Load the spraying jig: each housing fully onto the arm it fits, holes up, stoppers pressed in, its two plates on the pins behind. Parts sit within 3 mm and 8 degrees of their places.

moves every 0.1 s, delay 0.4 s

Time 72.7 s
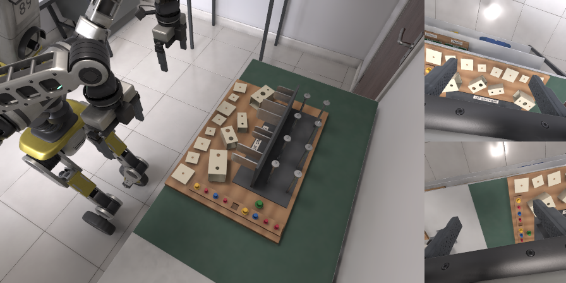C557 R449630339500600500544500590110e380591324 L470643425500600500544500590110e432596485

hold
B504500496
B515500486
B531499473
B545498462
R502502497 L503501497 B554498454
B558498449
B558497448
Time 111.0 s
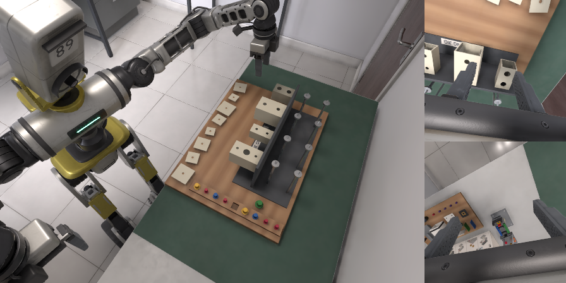C557 R430631267500600500567500574110e362597279 L543659427511599495548499588056e488640470

L462534459501500503500e503503499
L463529454e519520490
L466521451500500502500e536546478
L469514450500500502500e546563463
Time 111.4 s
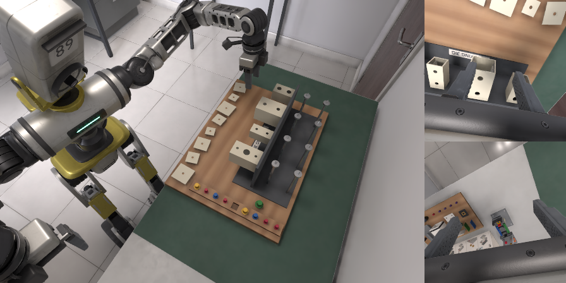C557 R430631267500600500567500574110e362597279 L532669418510599496548499588056e482633474

L470510447500500502500e545555446
L469508443501500502500e539534441
L469508442501500502500e532517440
L469509442501500502500e526505441
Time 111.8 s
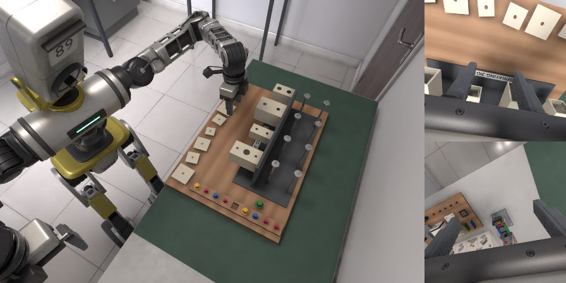C557 R430630267500600500567500574110e362596279 L517679398507600497548500588056e495650464

L472513442500500502500e519496442
L477518442500500502500e514489448
L483526444500500503500e509487454
L490532447500500503500e505491458
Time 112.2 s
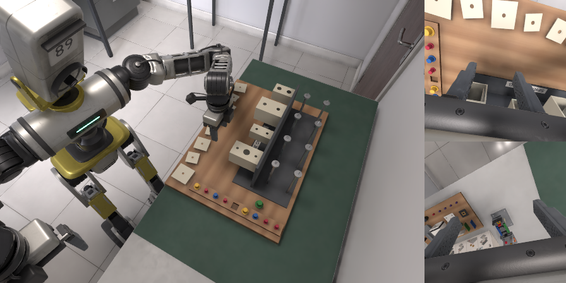C557 R430631267500600500567500574110e362597279 L503683373504600499548499588056e510659438

L496535457500500502500e501503465
L498535469e498514474
L499530482e498514488
L500523492499500501500
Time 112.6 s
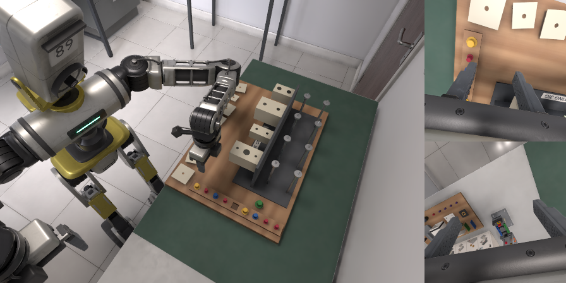C557 R430631267500600500567500574110e362597279 L496693349502600500548499588056e514655416

L500513498
hold
hold
hold
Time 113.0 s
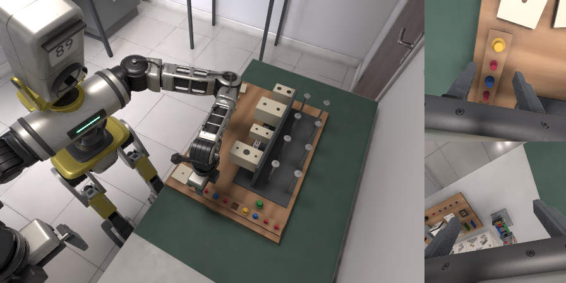C557 R430631267500600500567500574110e362596279 L495705340501600500548499588056e513659409

L502503499500500501467
L503505499
L502507499
L500509500
L500510500
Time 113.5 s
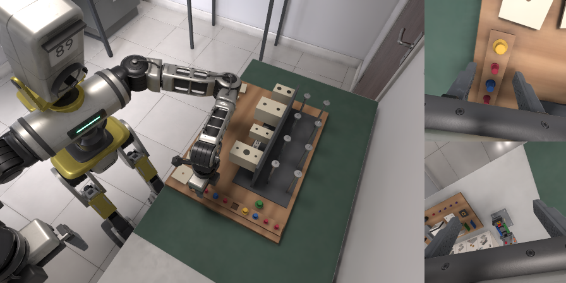C557 R430631267500600500567500574110e362596279 L495707340500600500548500588051e513660409

L500509500
L500506500
L500502500
hold
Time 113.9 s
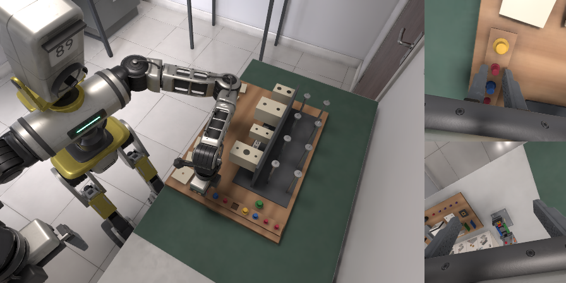C557 R430631267500600500567500574110e362597279 L495710340500600500548500588023e513662409

hold
L500499500500499500477
hold
L500500500
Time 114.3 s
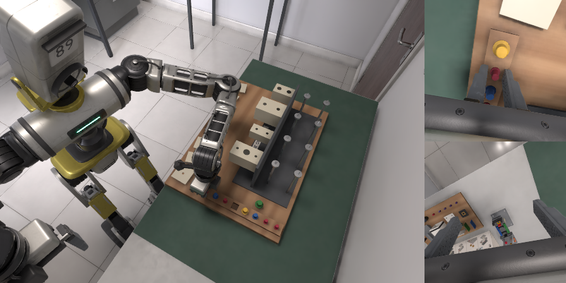C557 R430631267500600500567500574110e362596279 L496712340500600500548500588023e513663409

hold
L500496500
L500489500
L504478503
L510468510
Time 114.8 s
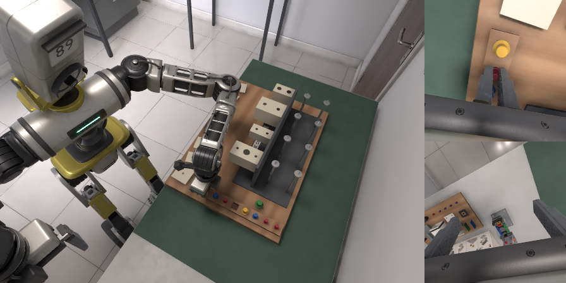C557 R430631267500600500567500574110e362596279 L496712340500600500547500588009e513663409

L515461515
L518457517
L519455518e502472517
L519455518e500468518
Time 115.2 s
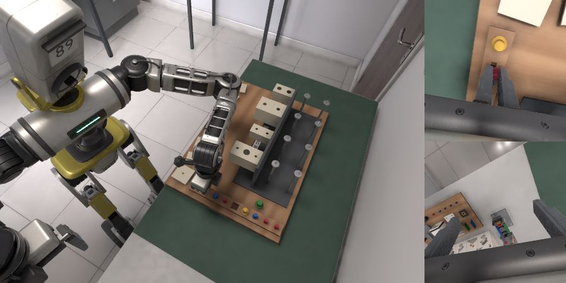C557 R430631267500600500567500574110e362596279 L498703341500600500547500588009e513659411

L521458520e498467519
L525462523e496470522
L528473525500500499500e495480524
L528488526
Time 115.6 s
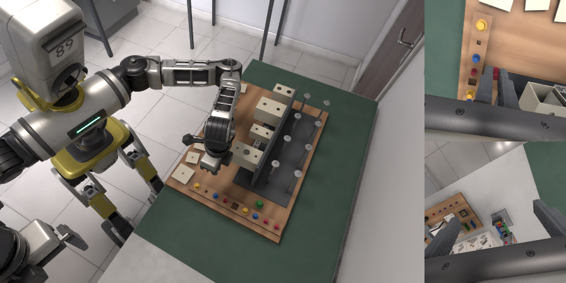C557 R430630267500600500567500574110e362596279 L506684349500600500547500588009e514648418

L523502522
L515511513
L507512506
hold
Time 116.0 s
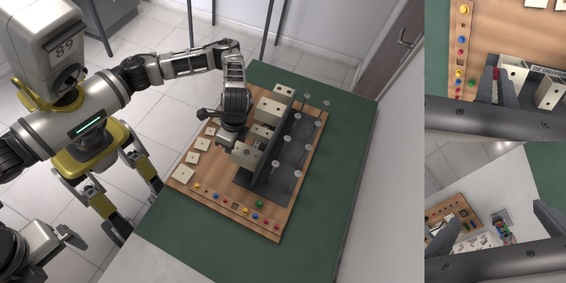C557 R430630267500600500567500574110e362597279 L517672359500600500548500588009e512639428

hold
hold
L500504499
L500508499
